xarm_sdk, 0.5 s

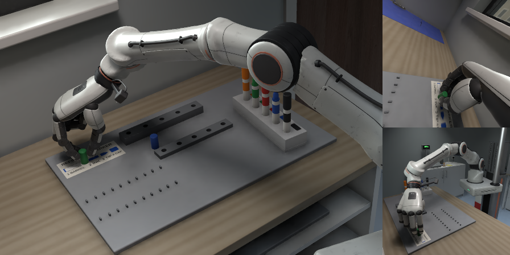R 691 542 49, 2 6 -100, 25 96 7, 13, tips 22 47 176, 34 81 178, 9 82 178, -14 57 94, -31 55 85. Base. Camera -476 557 858, 80 -20 -56, -30 -95 -9
arm.set_servo_cartesian([691.4, 542.0, 49.2, 176.2, 0.0, 165.2])
arm.set_gripper_position(83)
arm.move_thumb(21.8, 46.9, 176.1)
arm.move_index(33.9, 81.4, 178.0)
arm.move_middle(8.9, 81.7, 177.8)
arm.move_ring(-13.9, 57.1, 93.8)
arm.move_little(-30.6, 55.1, 84.8)
base.move(0.0, 0.0, 0.0)

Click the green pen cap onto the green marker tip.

arm.set_servo_cartesian([690.5, 529.5, 99.3, 176.3, -0.1, 165.7])
arm.set_gripper_position(59)
arm.move_thumb(21.6, 49.8, 176.2)
arm.move_index(33.0, 80.6, 177.2)
arm.move_middle(9.0, 79.4, 177.7)
arm.move_ring(-13.9, 57.1, 89.6)
arm.move_little(-29.6, 56.1, 81.7)
base.move(-0.1, -0.1, 0.0)
